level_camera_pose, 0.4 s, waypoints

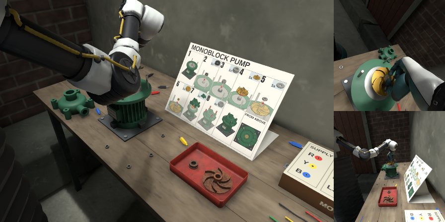R -156 391 798, 0 100 0, -95 0 31, 2, tips 18 34 106, 18 58 107, 7 44 72, -10 40 64, -21 39 57. Base. Camera 592, -1 57 82, 100 1 0
R461598449500600500405500531002t500500500i500500500m500500500r500500500l500500500 B500500500

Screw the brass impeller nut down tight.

R461598449500600500408500539000t500503499i500496499m500500495r500500495l501501497
